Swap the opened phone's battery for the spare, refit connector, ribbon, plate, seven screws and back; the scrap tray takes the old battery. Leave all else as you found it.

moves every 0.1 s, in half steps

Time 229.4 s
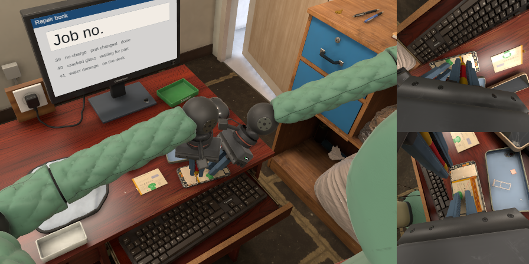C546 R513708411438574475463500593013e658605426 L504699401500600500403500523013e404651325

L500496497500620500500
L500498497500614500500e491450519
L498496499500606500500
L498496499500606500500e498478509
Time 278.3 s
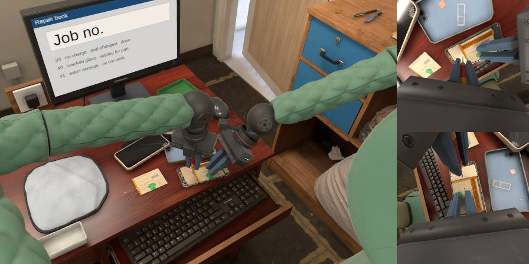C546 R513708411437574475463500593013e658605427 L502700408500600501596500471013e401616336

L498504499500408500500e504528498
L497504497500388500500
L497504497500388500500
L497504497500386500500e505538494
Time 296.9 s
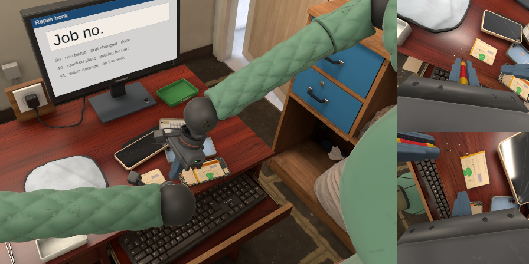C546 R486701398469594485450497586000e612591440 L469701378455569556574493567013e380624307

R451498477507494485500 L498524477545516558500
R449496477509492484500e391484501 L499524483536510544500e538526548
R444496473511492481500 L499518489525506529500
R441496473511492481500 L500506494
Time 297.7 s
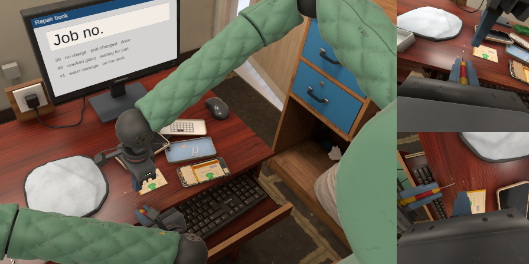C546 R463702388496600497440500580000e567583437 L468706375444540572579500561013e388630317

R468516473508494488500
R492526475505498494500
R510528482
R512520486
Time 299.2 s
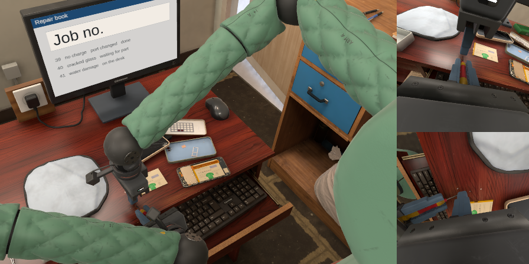C546 R462708384500600500438500579000e556586434 L469706375444540572579500561013e389630317

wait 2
L503500497
R501498498 L504502498
R503506497 L504502498
R504512495
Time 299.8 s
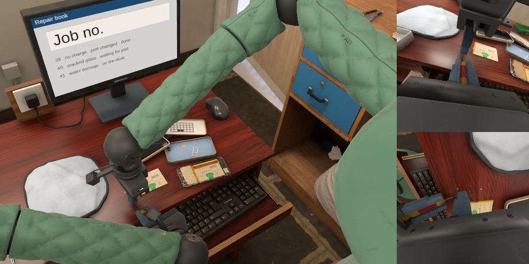C546 R462709383500600500438500579000e556587434 L469707375444540572579500561013e389631317

R504510495 L501498498
R503506497
hold
hold
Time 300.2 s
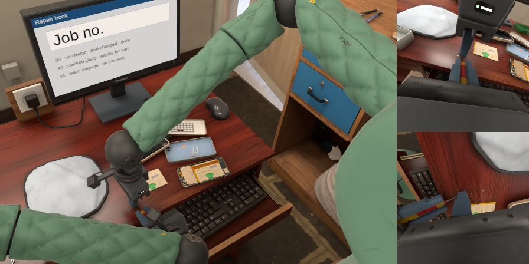C546 R462710383500600500438500579000e556588434 L469707375444541572579500561013e389631317

hold
hold
L503496497
L505496494
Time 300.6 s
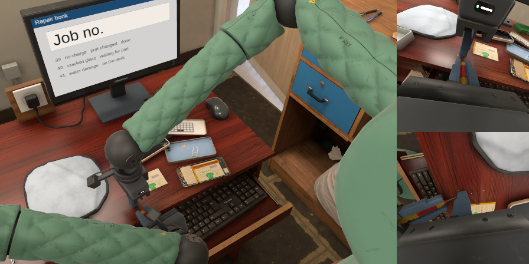C546 R462710383500600500438500579000e556588434 L469707375444540572579500561013e389631317

L508494491
L509492489
R503500500
R503498500 L505496497
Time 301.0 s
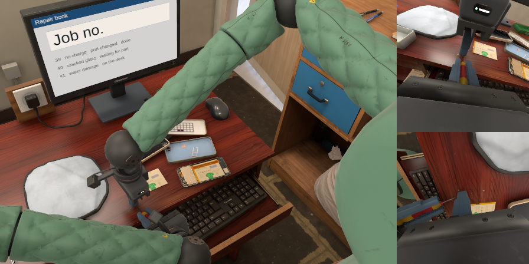C546 R462710383500600500438500579000e556588434 L470706373444540572579500561013e389631317

hold
R502494501e494504498
R500484503e500494500
R497476503e498490499
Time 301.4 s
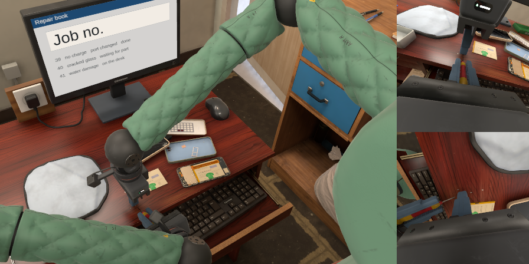C546 R462709383500600500438500579000e556586434 L470706373444540572579500561013e389631317

R497480503e500498500
L501498498
hold
hold
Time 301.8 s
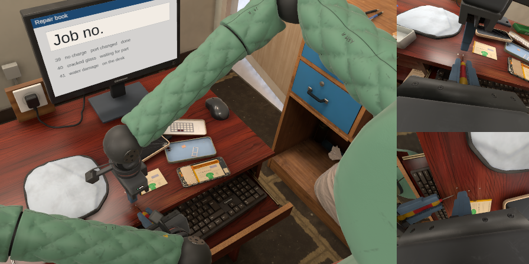C546 R462707384500600500438500579000e556585434 L470706373444540572579500561013e389631317

hold
hold
R500494500
R494478510
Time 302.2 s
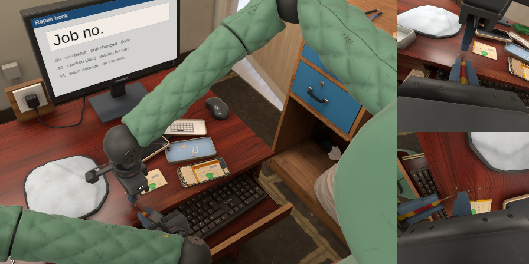C546 R462707384500600500438500579000e556585434 L470706373444540572579500561013e389631317

R493462523497500503513
R525462538492504512500
R564472548486510522500e637508534
R592484550482514530500e673522533
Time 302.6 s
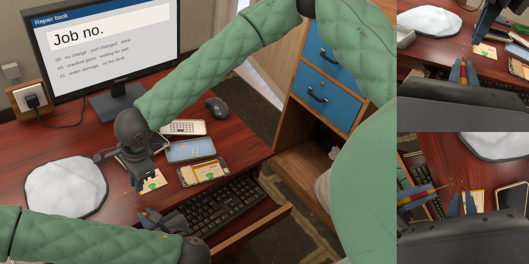C546 R464701390495600497440500580013e572583438 L470706373444540572579500561013e389631318

R600492546483514532500e686534523 L504496501499498502500
R599496541484514531500e687540510 L508486509490500496500
R595496540482512530500e678542495 L514474520478502489500
R591496539484512528500e669540485 L524466539459506480500e481462491
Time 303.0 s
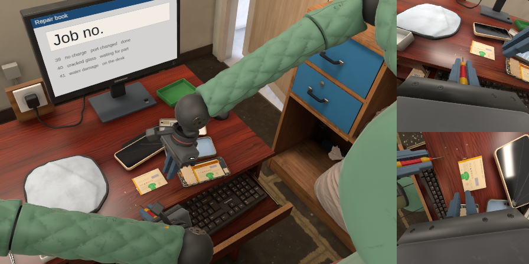C546 R487700401469594485450497586013e612589440 L472704376445548569579502561013e389629318

R582496537485512527500e648536475 L537466555443510472500e484470488
R579494534486510525500 L543466566432516465500e489504480
R582496537483510525500 L547472575429522465500e503558479
R582496537483512525500 L547480580429528465500e520558504
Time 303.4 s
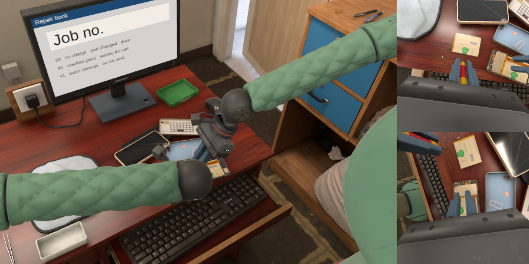C546 R505699409450584478457498590013e644596433 L481697390466584542586511549013e387630315

R567508526488512524500 L552486584434538464500e537522540
R548520512491508519500 L558490589438548465500
R518528494494504510500 L560500586451564474500
R495528485 L558508577468578483500
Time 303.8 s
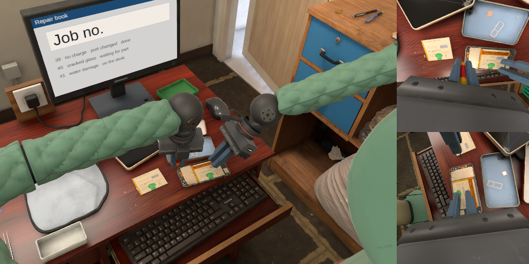C546 R515703413438575475463500593013e661602425 L492696408495600507599504513013e396631326

R487518484 L543514551484576491500
L523514522497560497500
L509508505502536501500
L504500498502514501500
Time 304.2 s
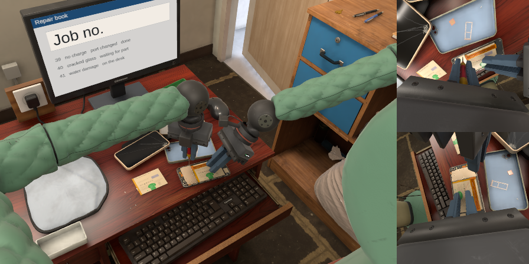C546 R514706411438574475463500593013e659603426 L499699416500600500596500471013e403630334

hold
hold
hold
hold
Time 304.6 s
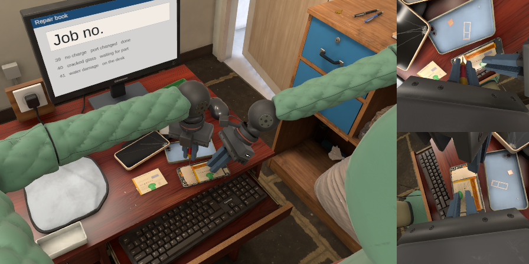C546 R514705411438574475463500593013e659604426 L499699416500600500595501468013e403630335

hold
hold
hold
R498498496 L497496497
R497498495 L495496496
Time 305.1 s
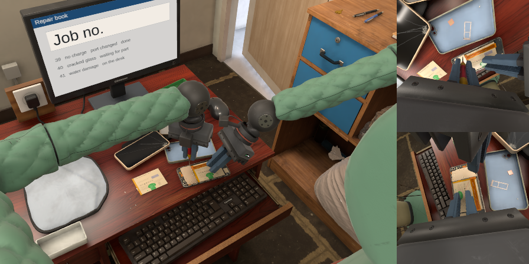C546 R514706411438574475463500593013e659604426 L499699416500600500595501469013e403630334

L497496495
R498496493
hold
R500496497
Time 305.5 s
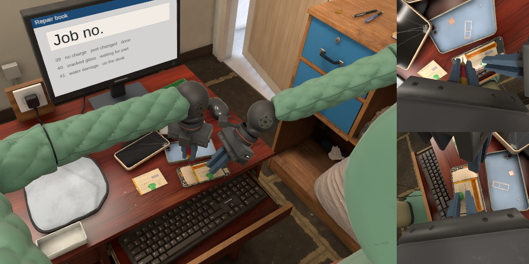C546 R514705411438574475463500593013e658604426 L499699416500600500595501469013e403630334

Le505496507
Le504472514
Le504450520
Le506440521
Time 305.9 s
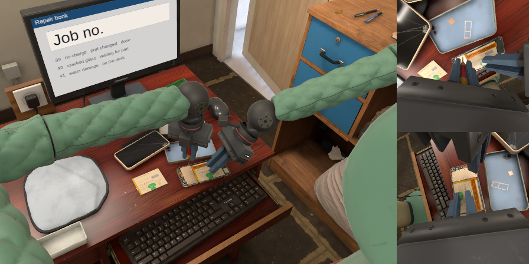C546 R514705411438574475463500593013e658604426 L499699416499600501595501468013e403623336

Le507438522
Le510440522
Le511444520
hold
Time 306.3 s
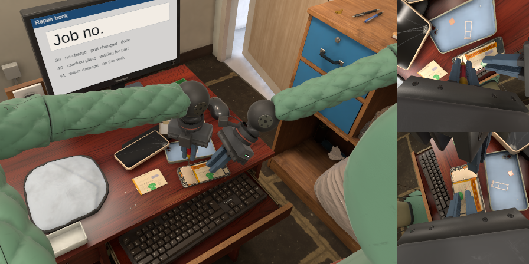C546 R514705411438574475463500593013e658604426 L498699416499600501595501469013e403609339

L500498497
hold
hold
hold
R500502497 L501496498
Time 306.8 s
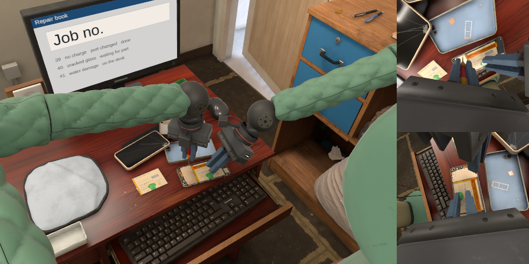C546 R514705411438574475463500593013e658604426 L498699416500600500595501469013e404608340

R500508497 L502496501501500498500
R498508496
R498506496
R500508497
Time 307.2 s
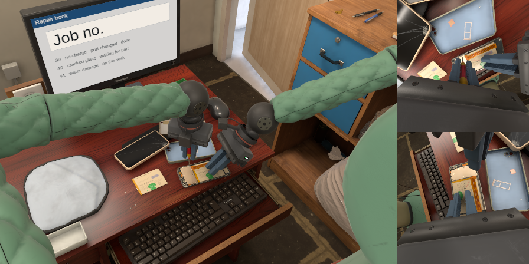C546 R514708411438575475463500593013e658605426 L499699416500600501595500469013e404609340

R501510496
R501510496500502500500
hold
hold
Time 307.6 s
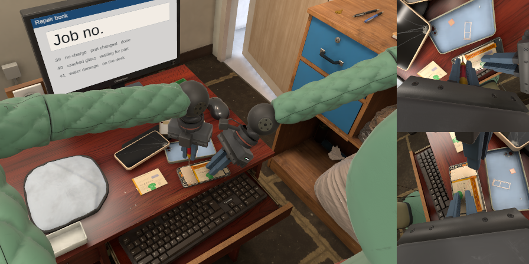C546 R514708411437574475464500593013e658605426 L499699416500600501595500469013e404609340

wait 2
L500500497
L500502497498500499500
L498502499
L498500499500500500500
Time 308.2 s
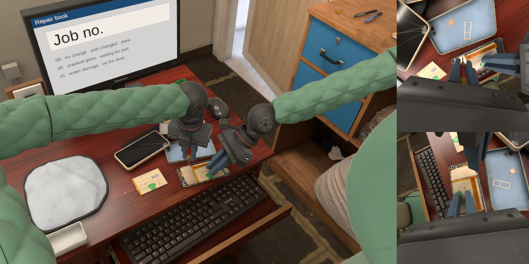C546 R514708411437574475464500593013e658606426 L499700416501600500595499469013e404609340

L500500497
hold
hold
L500500497
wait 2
L500498497
L500494497
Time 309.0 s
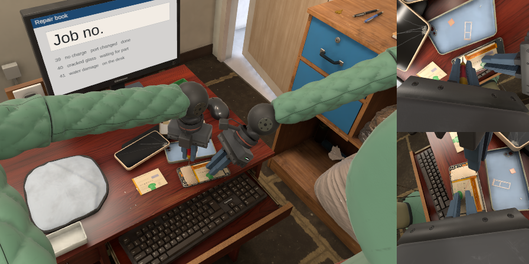C546 R514708411437574475464500593013e658606426 L499700416500600500595500469013e404610340

hold
L498496499
hold
L500500497
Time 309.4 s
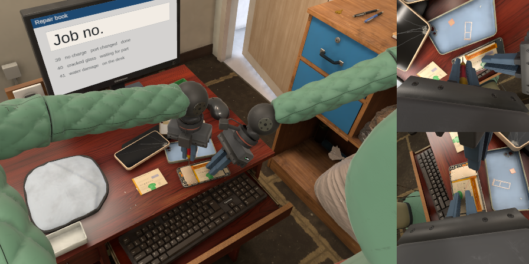C546 R514708411437574475464500593013e658606426 L498700416500600500595500469013e404609340

hold
L500500497
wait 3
L498496499
L498494499
hold
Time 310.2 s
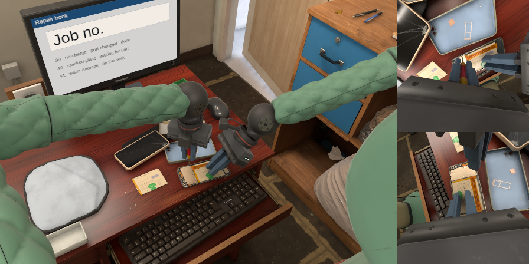C546 R514708411437574475464500593013e658605426 L498700416501600500595500469013e404610340

hold
L500498497
L500500497
hold
L500500497
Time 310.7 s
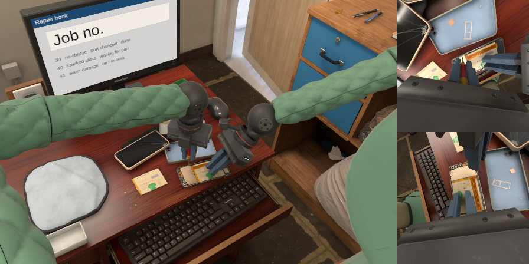C546 R514708411437574475464500593013e658605426 L498700416500600500595500469013e404610340

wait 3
L500496497
L500494497
hold
hold
L501500498
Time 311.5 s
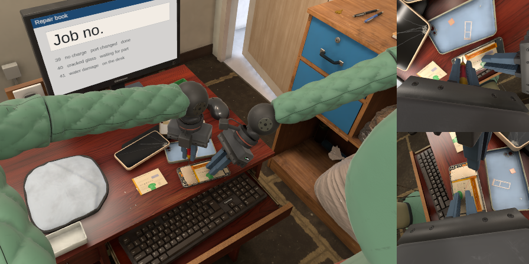C546 R514708411437574475464500593013e658605426 L499700416501600500595500469013e404609340

hold
L500500497
L498500499
hold
hold
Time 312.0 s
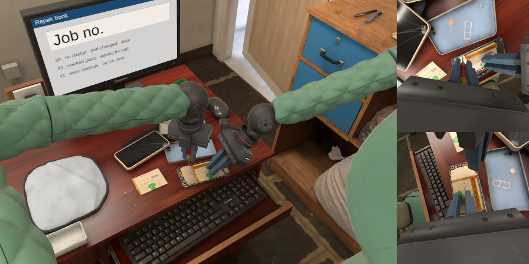C546 R514708411437574475464500593013e658605426 L499700416501600500595500469013e404610340

hold
L500502497500456500500e506506505
Re483504507 L500504497500410500500
L500504497500390500500
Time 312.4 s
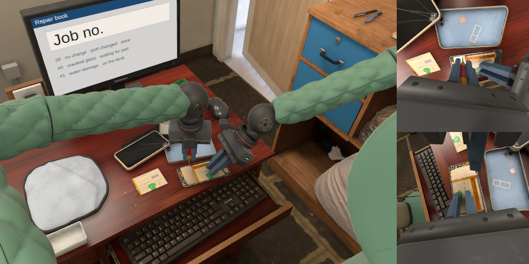C546 R514708411437574475464500593013e658605426 L499700416500600500600500499013e404610340

L498504499500386500500
L497504497500384500500
L497504497500386500500
L500504497500384500500e504530498
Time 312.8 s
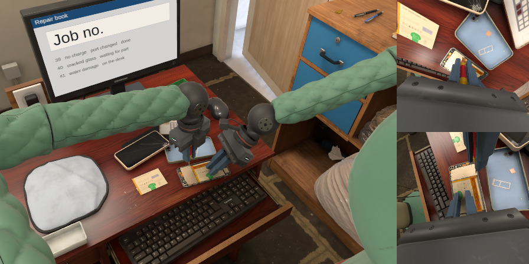C546 R514708411437574476464500593013e658605426 L499700416500600500561500579013e403615338

L500504497500386500500
L500504497499386502500
L498504496500386500500e505534497
L498504496500386500500
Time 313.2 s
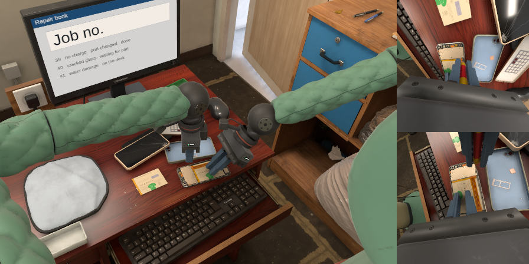C546 R514708411437574475464500593013e658605426 L499700416500600500484500599013e403620337

L498504496500386500500e505532497
L500504497500384500500
L500504497500386500500e505532497
L500504497498388499500
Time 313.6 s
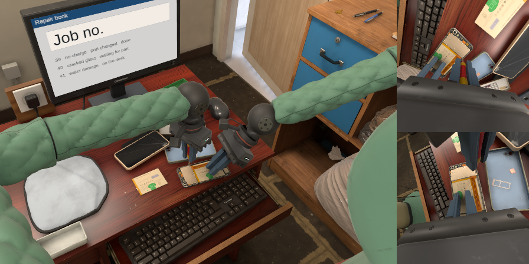C546 R514708411437574476464500593013e658605426 L499700416500600500416500555013e403625336

L500504497498386499500
L500504497500386500500e507538492
L498504496500386500500
L500504497500386500500
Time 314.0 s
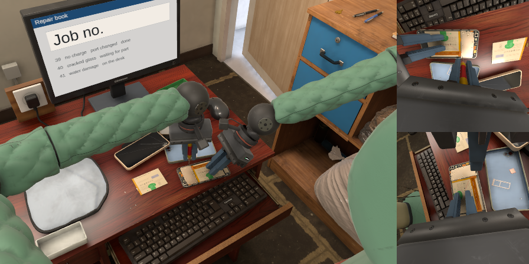C546 R514708411437574475464500593013e658605426 L499700416500600499403500476013e404632334

L500504497500386500500e508542491
L500504497500386500500
L500504497500388497500e509542489
L500504497500390497500
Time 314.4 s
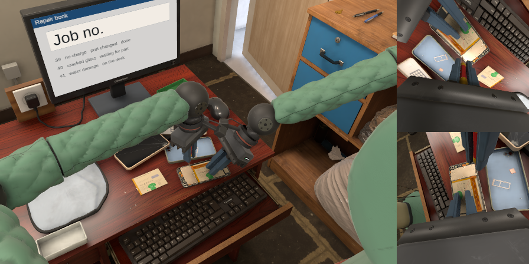C546 R514708411437574475464500593013e658605426 L499700416501600500451500413013e405639332

L500498497500426500500
L500494497500474500500
L500492497500536500500
L498494496500584500500e497468513
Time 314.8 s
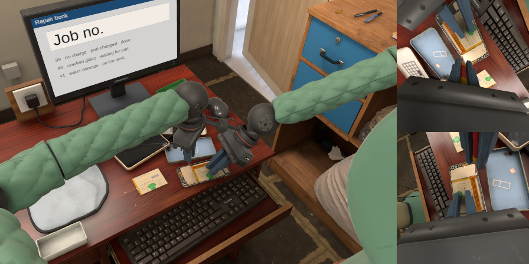C546 R514708411437574475464500593013e658605426 L499699416501600500453500412013e405642331

L500496497500604500500
L498496499500610500500
L498496499501614498500e500468513
L498498496501614498500
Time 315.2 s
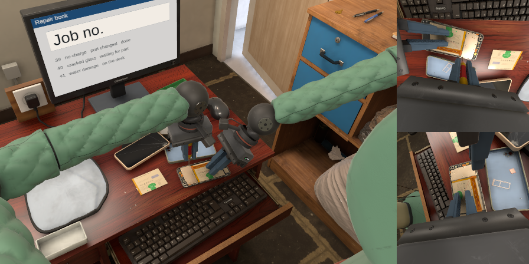C546 R514708411437574475464500593013e658605426 L499699416501600500404500473013e404634333

L497496497500610500500
L500498497500614500500e505472515
L500496500500612500500
L500498497500612500500
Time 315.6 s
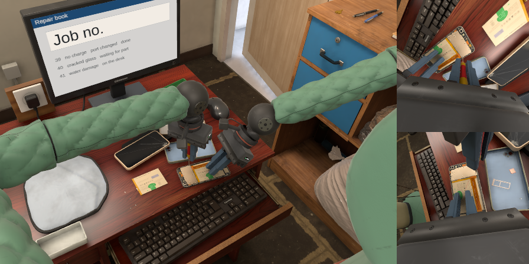C546 R514708411437574475464500593013e658605426 L499699416500600499410501543013e403627335

L498496499500614500500e504476511
L498496499501610498500
L498496499501612498500e504474511
L500498497500612500500
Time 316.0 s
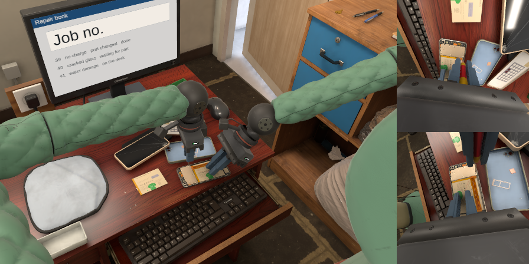C546 R514708411437574475464500593013e658605426 L498699416500600500481501598013e403621336

L501496498502612501500
L498498499503612500500e506484508
L498498499501612498500
L500498497501612498500
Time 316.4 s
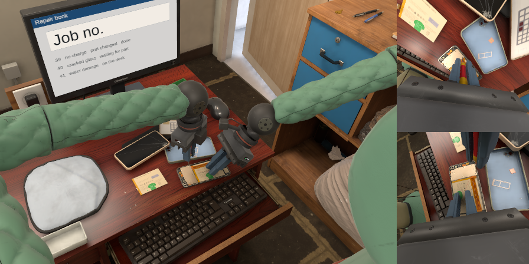C546 R514708411437574475464500593013e658605426 L498699416500600500559500581013e403616338

L500498497500610500500e506482511
L500496500501610498500
L501496498501612498500
L500496497503614500500e506486508
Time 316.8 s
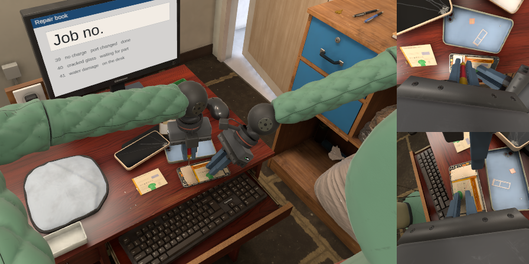C546 R514708411437574475464500593013e658605426 L498699416501600500597499522013e403612339

L500496497503610500500
L501498498500576500500
L500502497500532500500
hold
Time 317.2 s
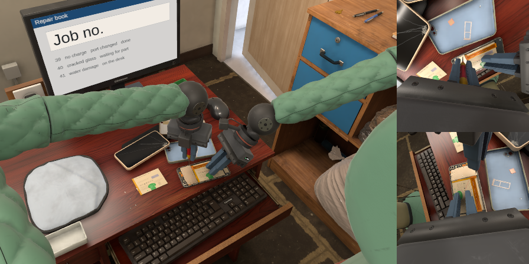C546 R514708411437574475464500593013e658605426 L498700416501600500595499469013e403610339

L500500497
L501500498500500503500
hold
hold
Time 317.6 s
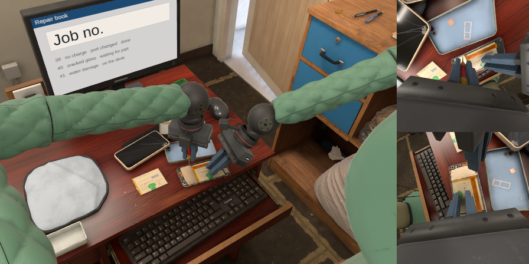C546 R514708411437574475464500593013e658605426 L499700416500600500595500468013e404610340

hold
hold
L498502499500454500500
L498504499500410500500e503520500
L497504497500388500500
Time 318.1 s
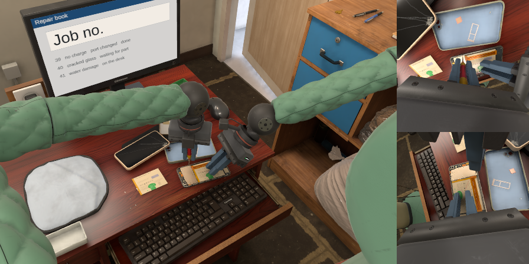C546 R514708411437574476464500593013e658605426 L499700416500600500600500499013e404611340

L497504497500386500500
L497504497500386500500e504530498
L497504497500386500500
L500504497500384500500
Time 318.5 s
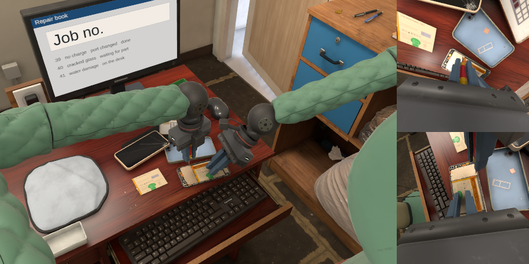C546 R514708411437574476464500593013e658605426 L499700416500600500569500573013e403616338

L500504497499386502500e506528500
L500504497499386502500
L498504496500388500500
L498504496500386500500e504532495
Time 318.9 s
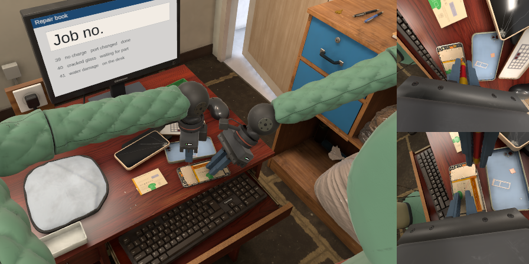C546 R514708411437574476464500593013e658605426 L499700416500600500504500600013e403621337

L498504496500386500500
L500504497499388502500
L500504497500388500500
L500504497500388500500e507536495
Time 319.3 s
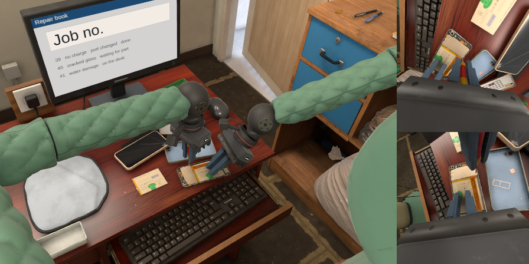C546 R514708411437574475464500593013e658605426 L499700416500600499422500563013e403627335

L498504496500386500500
L500504497498384499500e508538494
L500504497498386499500
L500504497500386500500
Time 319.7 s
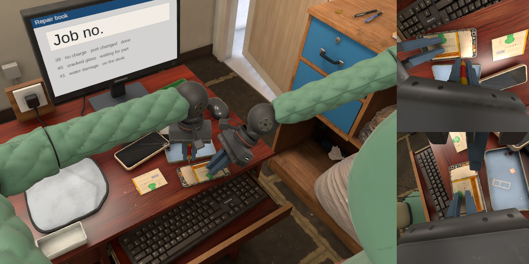C546 R514708411437574475464500593013e658605426 L499700416500600499401500487013e404633334

L500504497500384500500e509540492
L500504497500388500500
L500504497500388500500
L500504497500390500500e511542491
